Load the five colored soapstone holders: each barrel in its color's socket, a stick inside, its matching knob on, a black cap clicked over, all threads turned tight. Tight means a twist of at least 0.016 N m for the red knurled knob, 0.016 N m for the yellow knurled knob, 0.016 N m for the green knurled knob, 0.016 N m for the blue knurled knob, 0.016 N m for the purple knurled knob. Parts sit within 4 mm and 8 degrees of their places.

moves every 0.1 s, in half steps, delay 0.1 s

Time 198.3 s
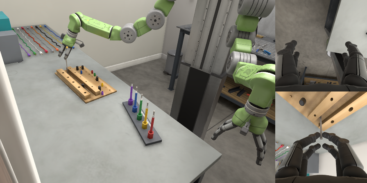C533 R393634547457590499502500400004t519491647i518511647m482510646r482491647e495587537 L594624366500600500424500565126t518574647i518426647m482426647r482574647e613580438

Rt500502499i500497499m500498500r500501500
Rt500507497i500491496m500495497r500505497
R503496499t500511496i500486494m500490494r500511494
R503484499t500512495i500482492m500486493r500515492
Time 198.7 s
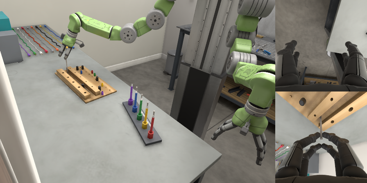C533 R393634547458591499502500400002t519492647i518510647m482507646r482494646e495587537 L594624366500600500424500565126t518574647i518426647m482426647r482574647e613580438

R502468501
R502456501
R504450498
R513456492
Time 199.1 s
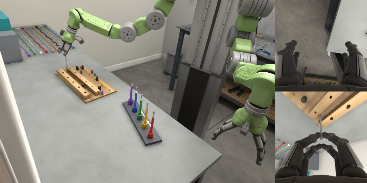C533 R393627547457590499502500400001t519492647i518509647m482506646r482495646e495586538 L594624366500600500424500565126t518574647i518426647m482426647r482574647e613580438

R522462481500498500500
R535464466500496500500
R548462451500494500500
R561464440498494499500
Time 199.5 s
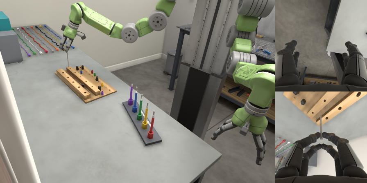C533 R397620543457590499504500400001t519492647i518509647m482506646r482495646e497586536 L594624366500600500424500565126t518574647i518426647m482426647r482574647e613580438

R567466434499492497500
R570466429501492498500
R572466426500492500500
R575466426498492499500
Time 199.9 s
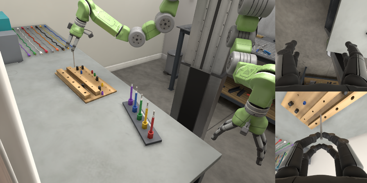C533 R412611527457590496509500400001t519492647i518509647m482506646r482495646e506589531 L594624366500600500424500565126t518574647i518426647m482426647r482574647e613580438

R575466426498492499500
R575466426499492497500
R574466424501492498500
R574466424500492500500
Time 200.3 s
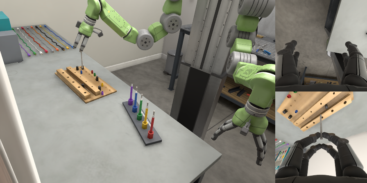C533 R426605513458590494514500401001t519492647i518509647m482506646r482495646e516591526 L594624366500600500424500565126t518574647i518426647m482426647r482574647e613580438

R575466426498490499500
R575466426499490497500
R575468426499492497500
R575468426498492499500
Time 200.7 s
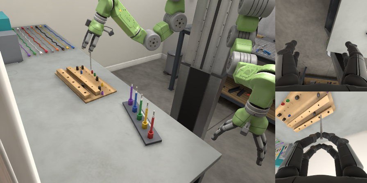C533 R445597494458590491521501402001t519492647i518509647m482506646r482495646e525590522 L594624366500600500424500565126t518574647i518426647m482426647r482574647e613580438

R576468428498492499500
R577470429499492497500
R579470431501490498500
R581472432500490500500
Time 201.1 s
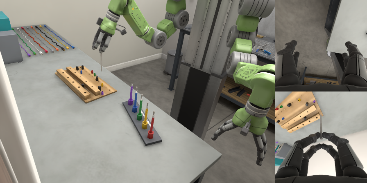C533 R461590478459591489527500404001t519492647i518509647m482506646r482495646e531586520 L594624366500600500424500565126t518574647i518426647m482426647r482574647e613580438

R584474434498492499500
R588476439498492499500
R587482448498492499500
R579494467499492497500
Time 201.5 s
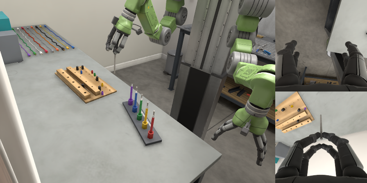C533 R480584463459590486533500406001t519492647i518509647m482506646r482495646e537581518 L594624366500600500424500565126t518574647i518426647m482426647r482574647e613580438

R568506489499494497500
R556520517500496500500
R547534537e536506568 Le500502500
R538542543498498499500
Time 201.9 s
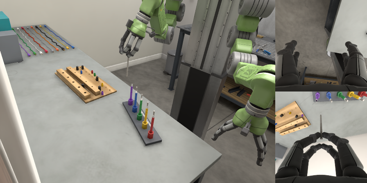C533 R494587462460590485536501407001t519492647i518509647m482506646r482495646e543580523 L594624366500600500424500565126t518574647i518426647m482426647r482574647e613580438

R533542537
R520536524
R506526509
R502514501
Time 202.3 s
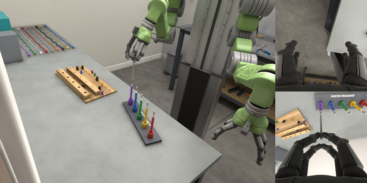C533 R500595469460590483537499407001t519492647i518509647m482506646r482495646e548585535 L594624366500600500424500565126t518574647i518426647m482426647r482574647e613580438

hold
R501500503
hold
hold
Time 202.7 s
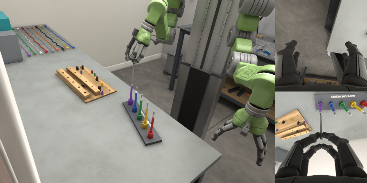C533 R500597468461590484537500407001t519492647i518509647m482506646r482495646e548586536 L594624366500600500424500565126t518574647i518426647m482426647r482574647e613580438

hold
hold
hold
hold
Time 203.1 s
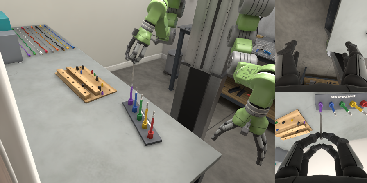C533 R500597469461590484537500407001t519492647i518509647m482506646r482495646e548586536 L594624366500600500424500565126t518574647i518426647m482426647r482574647e613580438

hold
hold
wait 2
R499500504
hold
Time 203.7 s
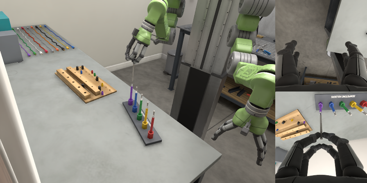C533 R500597469461590484537500407001t519492647i518509647m482506646r482495646e548586536 L594624366500600500424500565126t518574647i518426647m482426647r482574647e613580438

hold
R501500503
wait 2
R499502502
R500508500
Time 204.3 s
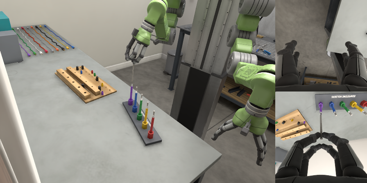C533 R499597469461590484537500407001t519492647i518509647m482506646r482495646e548586536 L594624366500600500424500565126t518574647i518426647m482426647r482574647e613580438

R502512501502500501500
R501512503
R501510503
R501508503
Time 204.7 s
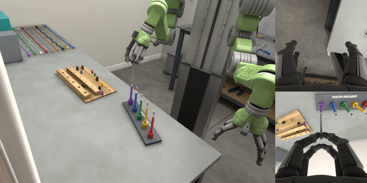C533 R499599469460590485537501407001t519492647i518509647m482506646r482495646e549587536 L594624366500600500424500565126t518574647i518426647m482426647r482574647e613580438

R501508503
R501508503
hold
R501506503
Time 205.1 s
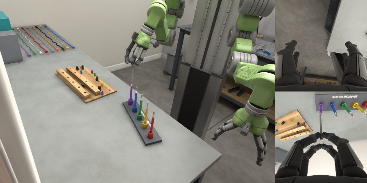C533 R499601469460590484537500407001t519493647i518509647m482506646r482495646e549588536 L594624366500600500424500565126t518574647i518426647m482426647r482574647e613580438

Ri500488495m500489495r500512495
Rt500509496i500487494m500487494r500513494
hold
Rr500513493
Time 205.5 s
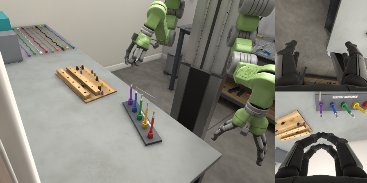C533 R499601469460590485537501407000t519495646i518506646m482506646r482495646e549589537 L594624366500600500424500565126t518574647i518426647m482426647r482574647e613580438

hold
hold
Rt500506497i500491496m500492496r500508496
Rt500501499i500497499m500498499r500502499
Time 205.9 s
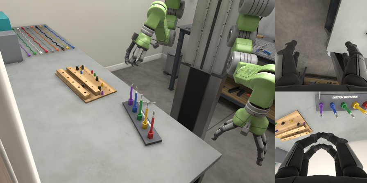C533 R499601469460590485537501407000t519495646i518506646m482506646r482495646e549589537 L594624366500600500424500565126t518574647i518426647m482426647r482574647e613580438

hold
Ri500498499m500498499
hold
hold
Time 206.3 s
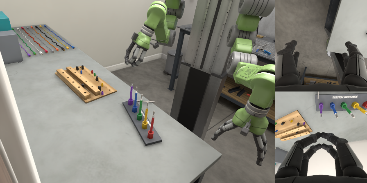C533 R499601469460590485537501407000t519493646i518506646m482507646r482494646e549589537 L594624366500600500424500565126t518574647i518426647m482426647r482574647e613580438

hold
hold
hold
hold
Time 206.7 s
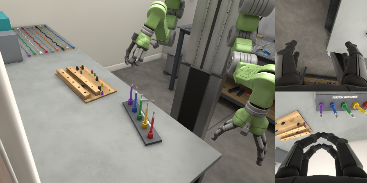C533 R499601469460590485537501407000t519494646i518507646m482507646r482494646e549589537 L594624366500600500424500565126t518574647i518426647m482426647r482574647e613580438

hold
hold
hold
hold
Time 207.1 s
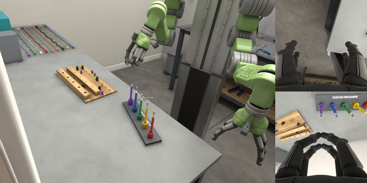C533 R499601469460590485537501407000t519494646i518507646m482507646r482494646e549589537 L594624366500600500424500565126t518574647i518426647m482426647r482574647e613580438

hold
Ri500497499
hold
Ri500496498
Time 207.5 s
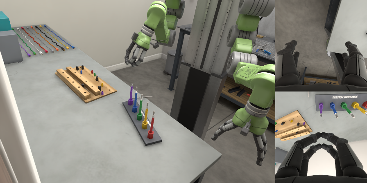C533 R499601469460590485537501407000t519494646i518507646m482507646r482494646e549589537 L594624366500600500424500565126t518574647i518426647m482426647r482574647e613580438

hold
hold
Rm500497499
Ri500497499
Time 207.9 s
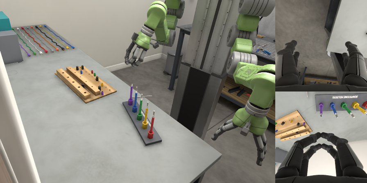C533 R499601469460590485537501407000t519494646i518506646m482507646r482494646e549589537 L594624366500600500424500565126t518574647i518426647m482426647r482574647e613580438

hold
hold
hold
hold
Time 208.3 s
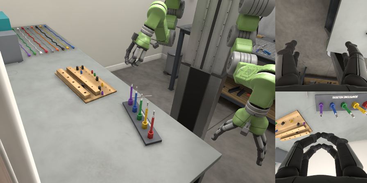C533 R499601469460590485537501407000t519494646i518507646m482507646r482494646e549589537 L594624366500600500424500565126t518574647i518426647m482426647r482574647e613580438

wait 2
Rt500502499i500497499
Rt500492503i500508503m500508503r500492503
Rt500472508i500528506m500529507r500472506
Rt500450506i500551505m500546505r500455506
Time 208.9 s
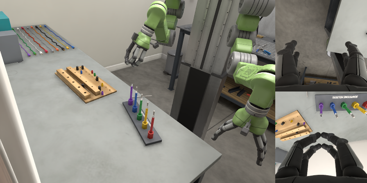C533 R499601469460590485537501407004t519490648i518510647m482510647r482491647e549589537 L594624366500600500424500565126t518574647i518426647m482426647r482574647e613580438

Rt500444498i500555499m500558497r500451501
Rt500463495i500538496m500543494r500456495
Rt500478494i500524494r500471494
hold
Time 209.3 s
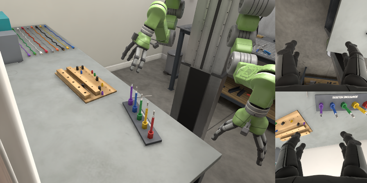C533 R499601469460590485537501407116t519432649i518565650m482568648r482437650e549589537 L594624366500600500424500565126t518574647i518426647m482426647r482574647e613580438

Rt500494498
hold
R501496503t500504499i500498499m500497500r500502499
R501486503t500511500i500492500m500491500r500508500
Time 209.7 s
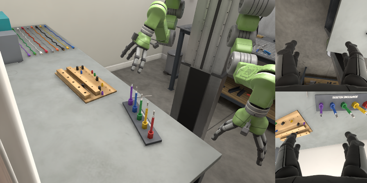C533 R499601469460590485537501407126t519425647i518573647m482573647r482427647e549589537 L594624366500600500424500565126t518574647i518426647m482426647r482574647e613580438

R499476502499496497500t500512500i500489500m500488500r500511500
R492476497501486496500t500511500i500489500m500489500r500511500
R486484493503476492500t500507499i500489499m500489499r500510499
R479498485508460488500t500506500i500489500m500489500r500510500
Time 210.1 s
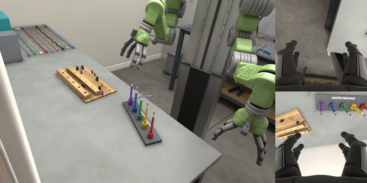C533 R499597468463591483541500409108t519438647i518562647m482562647r482438647e548586535 L594624366500600500424500565126t518574647i518426647m482426647r482574647e613580438

R470508480510448485500t500505500i500489500m500489500r500511500
R467512477510442485500t500506500i500488499m500488498r500512500
R468514476513438487500t500507500i500489496m500488495r500511498
R468516476515436489500t500508500i500488491m500488490r500511493
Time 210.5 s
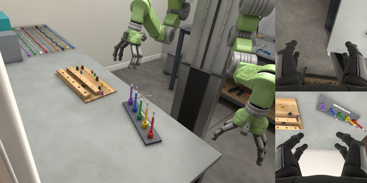C533 R492599463482596479575500434084t519446647i518547646m482546646r482452647e544582528 L594624366500600500424500565126t518574647i518426647m482426647r482574647e613580438

R471514478517436490500t500509500i500487485m500487486r500512486
R476514481517436492500t500509497i500488488m500489489r500512486
R483516486517434497500t500509492i500490492m500489493r500510490e467480463
R491518496516432499500t500509489i500490498m500490498r500510496
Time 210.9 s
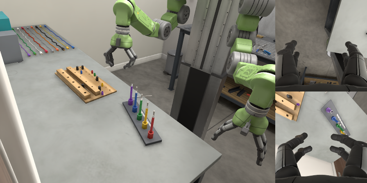C533 R487602458497599486596499471060t519456646i518532633m482532633r482467635e536573519 L594624366500600500424500565126t518574647i518426647m482426647r482574647e613580438

R499518502514430500500t500512487i500490499m500489499r500510499e488492482
R508516510512430503500t500510491i500495500m500495500r500511500e498500492
R516516519511428505500t500508495i500495500m500495500r500505500e509506504
R526516530509426504500t500506498i500495500m500497500r500505500e521510519
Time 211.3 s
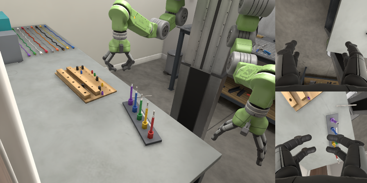C533 R487607459501600499595500530035t519471631i518522631m482520631r482480631e533571515 L594624366500600500424500565126t518574647i518426647m482426647r482574647e613580438

R533518540505426503500t500506500m500497500e531514533
R543518551503424502500t500506500e540518547
R550516558502424501500t500506500i500499500e547516559
R556516567501424498500t500505500e551514567
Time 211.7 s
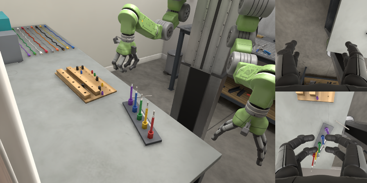C533 R495611468498600502564500577023t519478631i518517631m482518631r482483631e540574522 L594624366500600500424500565126t518574647i518426647m482426647r482574647e613580438

R558516571499424497500t500501499i500498499m500498499r500502499
R560518572499426497500t500502498i500495497m500494497r500505497
R556520570501428496500t500501499i500499499m500499499r500501499
R547528562501436496500t500502501i500502501m500501501r500499501
